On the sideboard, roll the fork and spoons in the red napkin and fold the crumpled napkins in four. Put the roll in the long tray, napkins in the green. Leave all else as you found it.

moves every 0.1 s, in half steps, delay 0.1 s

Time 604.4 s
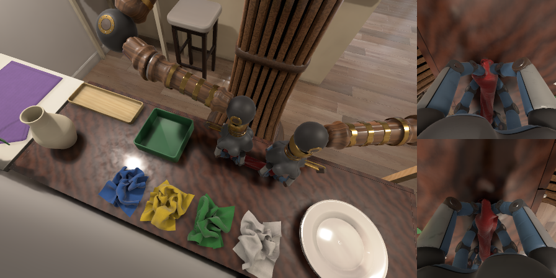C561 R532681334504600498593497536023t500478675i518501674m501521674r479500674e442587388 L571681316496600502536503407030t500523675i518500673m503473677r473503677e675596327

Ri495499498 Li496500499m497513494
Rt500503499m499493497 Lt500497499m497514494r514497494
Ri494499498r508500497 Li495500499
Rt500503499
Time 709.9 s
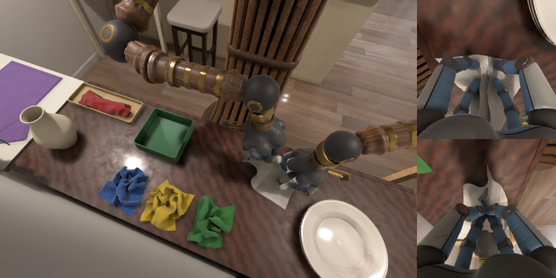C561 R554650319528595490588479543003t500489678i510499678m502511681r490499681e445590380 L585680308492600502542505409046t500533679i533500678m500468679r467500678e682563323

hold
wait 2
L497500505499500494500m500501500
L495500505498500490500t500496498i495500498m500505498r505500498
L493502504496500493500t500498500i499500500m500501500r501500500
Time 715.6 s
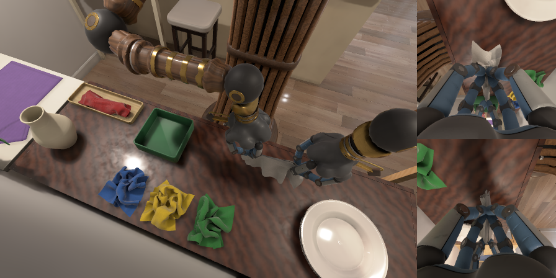C561 R541645321523597491590482540003t500489678i510499678m502511681r490499681e437585384 L579645305480598508538515409005t500511677i514498677m502488677r487501676e690545324

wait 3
R500500508 L502498508
R501502514500500502500 L503500514
R503504524 L505504521
R505504532500500502500 L505504532500500498500
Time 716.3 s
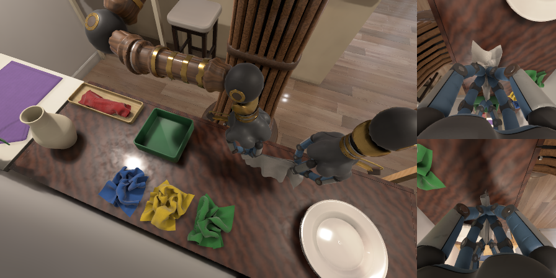C561 R541645322523597491590483540003t500489678i510499678m502511681r490499681e437586384 L580646307480598508538515409005t500511677i514498677m502488677r487501676e691545325

R506506537 L507506539
R508508543500500502500 L509508541
R508510545503500503500 L510508543
R510508543 L510508545500500498500e510502508
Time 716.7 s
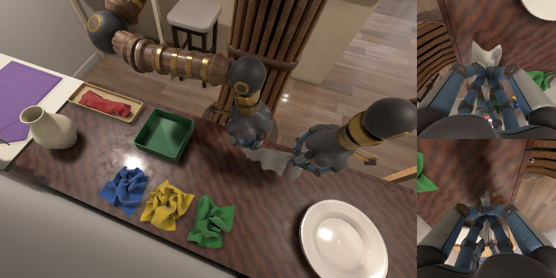C561 R542647329522597491590483540003t500489678i510499678m502511681r490499681e437588386 L581647313480598508538515409005t500511677i514498677m502488677r487501676e693547327

R508510543501500504500 L512510542
R505514542503500503500 L507512539
R498522529506500501500 L498520529503500497500
R491528514508500498500 L493528514507500496500
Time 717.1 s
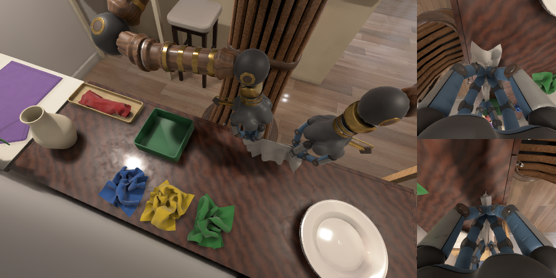C561 R545650339519598492591485540003t500489678i510499678m502511681r490499681e437590388 L584650323481598507538514409004t500511677i514498677m502488677r487501677e695549330

R484530500509500496500 L486530501509500496500
R482530494509500496500 L484530493509500496500
R483528489509500496500 L485528489509502496500
R485526487509500496500 L485526487509500496500
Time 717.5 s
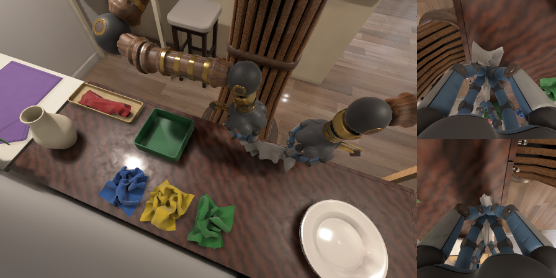C561 R542656340521598499590481539003t500489678i510499678m502511681r490499681e436593391 L581657324484598514539519410004t500511677i514498677m502488677r487501677e690553326

R484526483512500497500 L484526483511500495500
R485528479512500497500 L487526478511500495500
R486526474511500495500 L488524474511500495500
R486524473511500493500 L488524474511500495500
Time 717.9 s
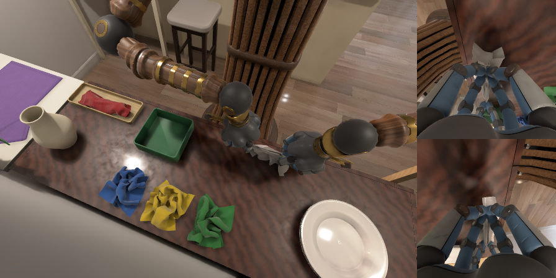C561 R539663336524597508589475537003t500489678i510499678m501511681r490499681e437594391 L578663320488597522539525412004t500511677i514498677m502488677r487501677e683557321

R486524473511500495500e511496483 L488524472511500495500
R486524473511500495500 L488522472511500495500
R485522471511500495500 L488522472511500495500
R486522473511500495500 L488522472511500495500
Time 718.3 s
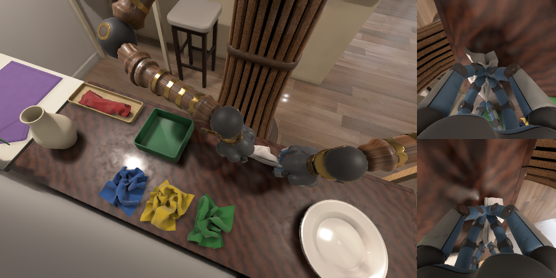C561 R537669330528594517588467534003t500489678i510499678m501511681r490499681e440594388 L576669314491594532540532414004t500511677i514498677m502488677r487501677e674561317

R485518471507500496500 L487518470507500496500e457512481
R485516469506500499500 L485514471505500497500
R485514469506500499500 L487512468503500497500
R485512469503500497500 L486512466503500497500
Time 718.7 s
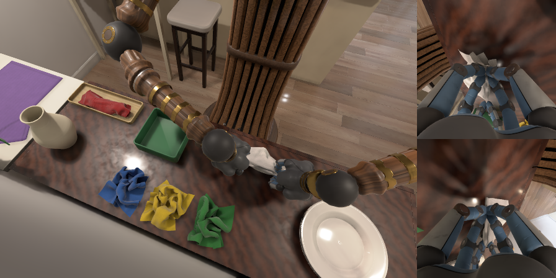C561 R534673323531592524587462532003t500489678i510499678m501511681r490499681e444594384 L573674307494592539541538417004t500511677i514498677m502488677r487501677e666564313

R485510469504500499500 L486512466505500497500
R485510469504502499500 L486512466
R485510471504502499500 L487510472504498499500
R488508476502500500500 L488506476e464506488
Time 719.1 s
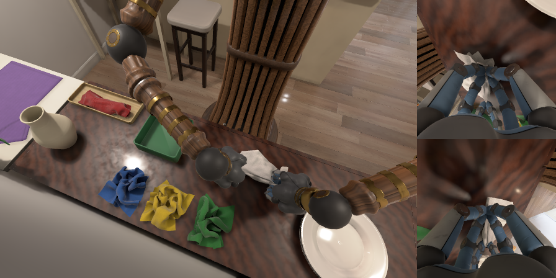C561 R531676315533590528587460530003t500489678i510499678m501511681r489499681e449593380 L570677299496590542542540419004t500511677i514498677m502488677r487501677e658567311

R492506483500500500500 L492502483502500498500
R494502491500500500500 L496500491
L498500498
hold
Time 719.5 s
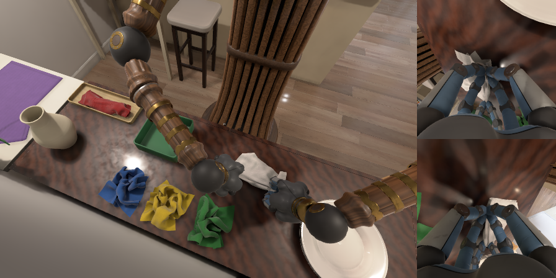C561 R529678310533589530586458529003t500489678i510499678m501511681r490499681e452592377 L568678295497589545543542420004t500511677i514498677m502488677r487501677e652568309

hold
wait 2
Rm499484490r516501490 Lm498508496
Rt500502498i495501496m499491493r509501493 Lt500500499i497502498m498503498r503499498
R497498503t500493500i507501499m499504497r495501497 L500498500t500508501i505502501m498494501r494499501
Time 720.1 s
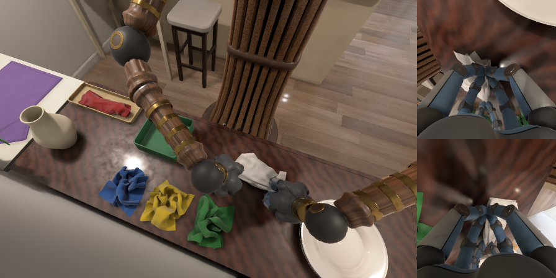C561 R529678310533590530586459529003t500489678i510499678m501511681r490499681e452592377 L568678295497590544543541420004t500511677i514498677m502488677r487501677e652568309

Rt500486501i515501501m499513499r486501499 Lt500513502i511502502m498488502r488499502
Rm499515499r485501499 Lt500513502i512501503m499487502r488499502
Ri510500502m499512501 Li508500501
Rm500505501r495500501 Li503500501
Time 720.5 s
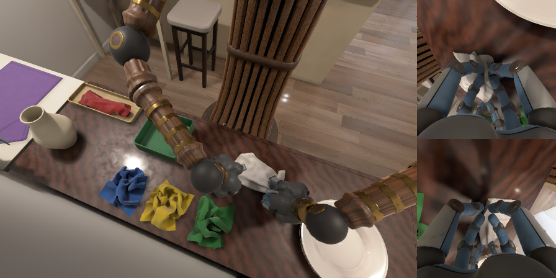C561 R528678310533590530586459529024t500477679i521500678m500521678r479500678e451592377 L568678294497590544543541420026t500523679i523500678m500478678r478500678e652568309

Lm500499500r499500500
hold
R498500500 L500498500
R496500499
R496498499 L500498498t500501501
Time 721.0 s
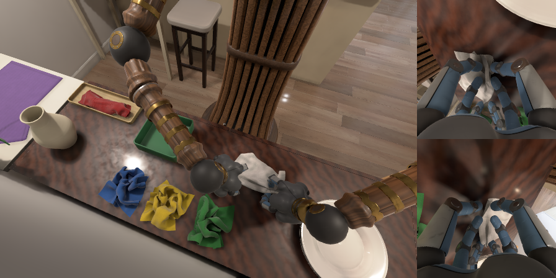C561 R528678310533590530586459529032t500474679i526500679m500526679r474500679e452592377 L568678294497590544543541420032t500525678i526500679m500474679r474500679e652568309

L500498498
R496498501 L500498498
R496498501
R496498501 L500498500
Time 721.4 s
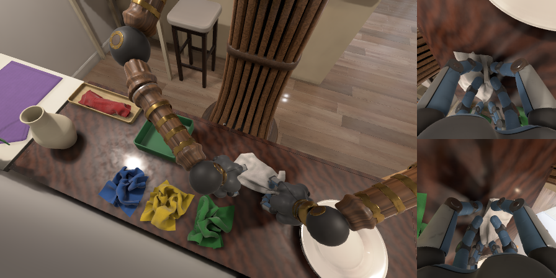C561 R528678310533590530586459529032t500474679i526500679m500526679r474500679e452592376 L569678293497590544543541420032t500525679i526500679m500474679r474500679e652568309

R496498501 L500498500
R496498499 L500498498
hold
R496496501 L500498500
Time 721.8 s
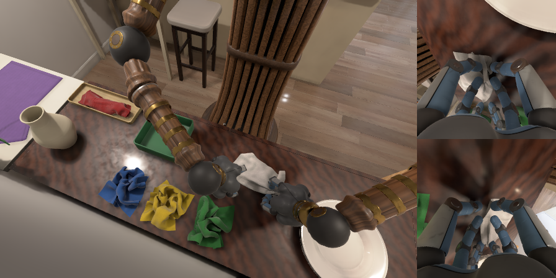C561 R527678309533590530586459529032t500474679i526500679m500526679r474500679e452592376 L569678292497590544543541420032t500526679i526500679m500474679r474500679e652568309

R495494503 L500496498
R492488502e496490493 L499490496
R490484500e494486493 L499486494
R487478499 L500484492
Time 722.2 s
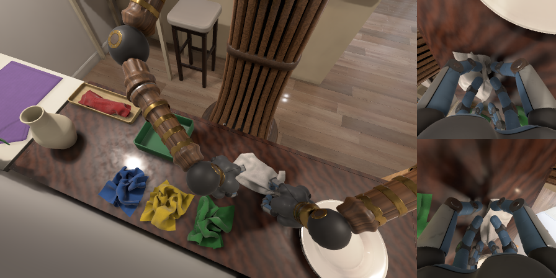C561 R526677309533590530586459529032t500474679i526500679m500526679r474500679e451591376 L569677291497590544543541420033t500526679i526500679m500474679r474500679e652568309

R485476499 L502482489t500500499
R487478499 L501480487
R489482498 L499480488
R492488500 L498482492
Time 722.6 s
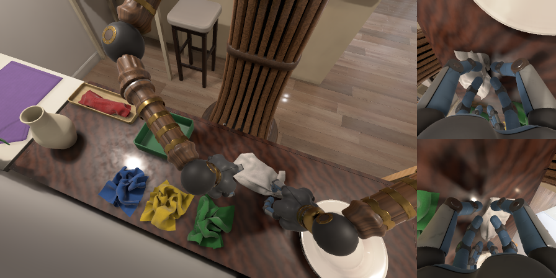C561 R523672308533590529586459529032t500474679i526500679m500526679r474500679e448588376 L569674289497590544543541420033t500526679i526500679m500474679r474500679e652566308

R494492501 L499486494
L499490496
L500494498
hold
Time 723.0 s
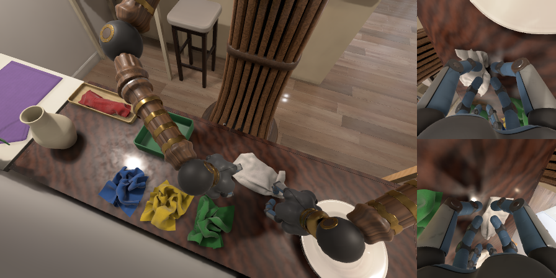C561 R522670307533590529586459529032t500474679i526500679m500526679r474500679e448588376 L569671287497590544543541420033t500526678i526500679m500474679r474500679e652564307

hold
hold
L498496502
Re503502493 Le493500495
R498496502e499506494 Le497504495
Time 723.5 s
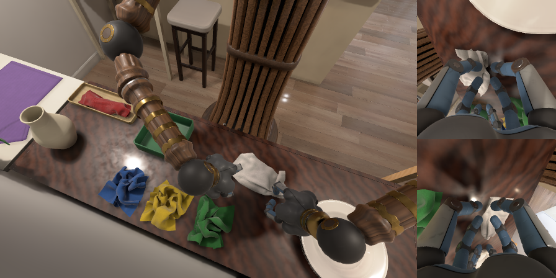C561 R522670308533590530586459529032t500474679i526500679m500526679r474500679e448588376 L569671286497590544543541420033t500526678i526500679m500474679r474500679e651564307

Re499512494 Le499510496
Re497516495 L501496504e501514496
Re496518493 Le501518496
Re496522493 L498496502e501520496
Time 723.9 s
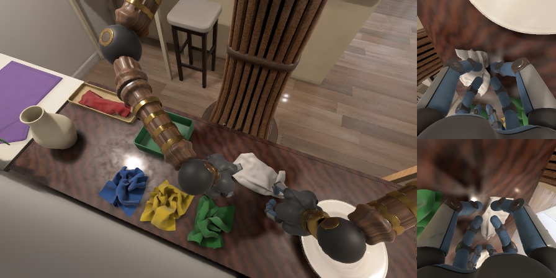C561 R522670308533590529586459529032t500474679i526500679m500526679r474500679e446590376 L569671286497590544543541419033t500526678i526500679m500474679r474500679e653565307

Re496524493 Le501520496
Re494524493 Le501520496
Re496524491 Le501520496
Re496524491 Le501522496
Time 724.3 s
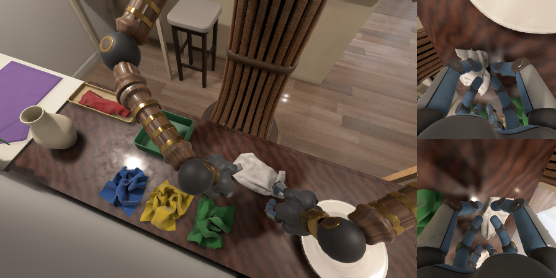C561 R522670307533590529586459529032t500474679i526500679m500526679r474500679e444596375 L569671286497590544543541419033t500526678i526500679m500474679r474500679e655569306

R501498504e496522493 Le499522496
Re498520492 L498498502e497518497
R498498502e501516494 Le497516497
R498500502e501514494 Le495516497
